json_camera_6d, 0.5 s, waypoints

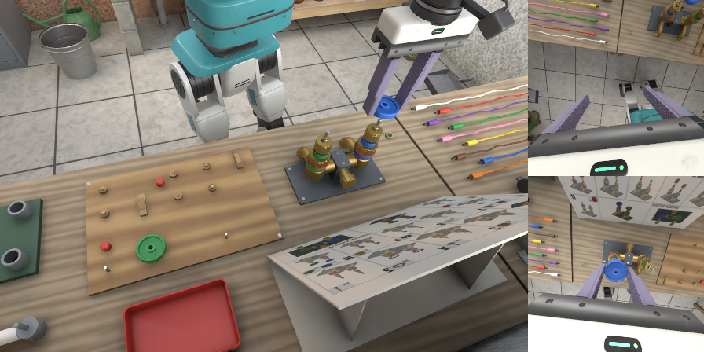R 217 -129 555, -6 56 83, -95 21 -21, 53. L 306 -468 638, -6 56 83, -82 45 -36, 128. Base. Camera 1429, 6 -56 -83
{"right": {"position": [0.217, -0.129, 0.555], "rotation": [0.295, 0.803, -0.517, -0.954, 0.214, -0.212], "gripper": 0.053}, "left": {"position": [0.306, -0.468, 0.638], "rotation": [0.568, 0.701, -0.431, -0.821, 0.446, -0.356], "gripper": 0.128}, "base": [0.000, 0.000, 0.000]}

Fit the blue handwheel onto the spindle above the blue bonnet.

{"right": {"position": [0.222, -0.124, 0.565], "rotation": [0.318, 0.798, -0.512, -0.946, 0.234, -0.224], "gripper": 0.043}, "left": {"position": [0.306, -0.468, 0.638], "rotation": [0.568, 0.701, -0.431, -0.821, 0.446, -0.357], "gripper": 0.128}, "base": [0.000, 0.000, 0.000]}
